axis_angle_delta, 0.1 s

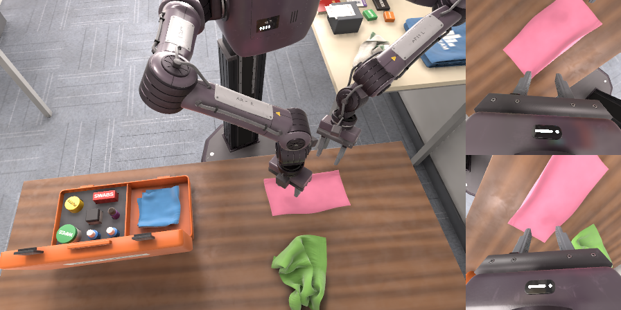R 479 -98 83, 7 8 -99, 88 47 10, 50. L 433 64 84, 27 -26 -93, -84 -53 -10, 50. Base. Camera 784 -384 939, -47 18 -86, 37 93 -2

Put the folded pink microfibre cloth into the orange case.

right position: 1.8 0.5 -0.3; rotation: -0.15 0.13 0.98 7.7
left position: 0.0 -1.1 -0.2; rotation: -0.38 0.01 0.92 6.5
base: 0.0 0.0 0.0
